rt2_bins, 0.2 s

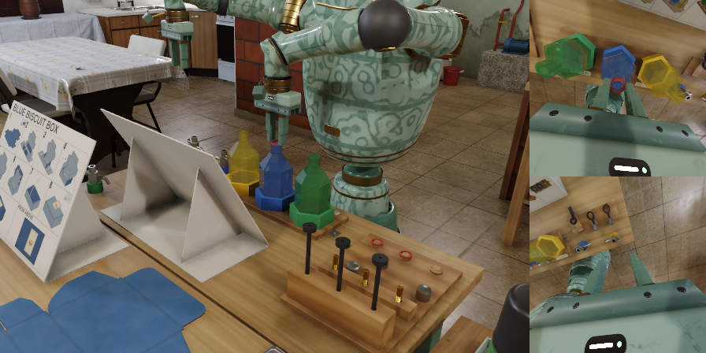R 397 -409 308, 0 0 -100, 1 -100 0, 43. L 386 33 192, 1 0 -100, 12 -99 0, 26. Base. Camera 1096 867 590, -57 -71 -42, -78 63 1

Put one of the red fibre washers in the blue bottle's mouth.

0 128 128 128 128 128 128 154 128 128 128 128 128 129 255 128 128 128
